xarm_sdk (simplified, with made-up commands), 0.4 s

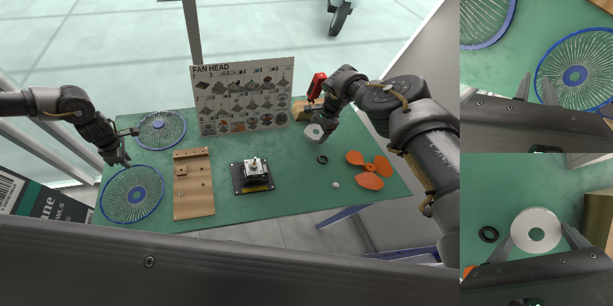R 675 -312 44, 0 0 -100, 97 26 0, 93. L 425 434 70, 0 0 -100, -91 -41 0, 24. Camera 119 8 696, 53 6 -85, 11 -99 0
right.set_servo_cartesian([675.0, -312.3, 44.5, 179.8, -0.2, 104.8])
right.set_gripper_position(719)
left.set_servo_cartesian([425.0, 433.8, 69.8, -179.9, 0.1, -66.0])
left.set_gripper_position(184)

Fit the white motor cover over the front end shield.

right.set_servo_cartesian([636.5, -265.8, 89.2, 180.0, -0.4, 104.8])
right.set_gripper_position(642)
